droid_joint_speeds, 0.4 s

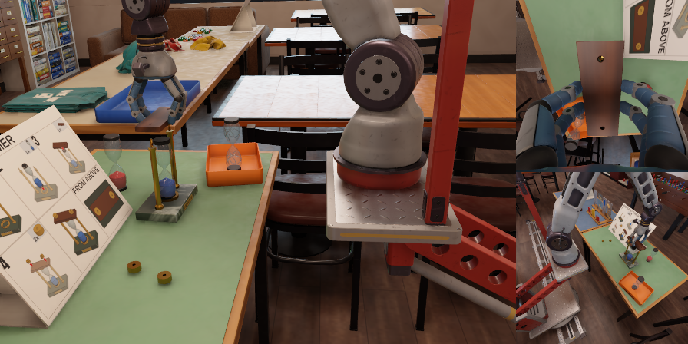R joints 16 25 112 0 44 -14, 736 -141 1009, 0 0 -100, 100 -5 -1, 51, tips 18 -33 146, 18 33 146, -18 33 146, -18 -34 146. Torso joints 459. Base. Camera 369 939 1337, 12 -91 -39, -99 -12 -3

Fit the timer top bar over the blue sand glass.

[0.00, 0.04, 0.01, -0.02, -0.05, 0.03, 0.72, 0.000, 0.000, 0.000, 0.000, 0.000, 0.000, 0.000, 0.000, 0.000, 0.000, 0.000, 0.000, 0.000, 0.000, 0.000, 0.000]
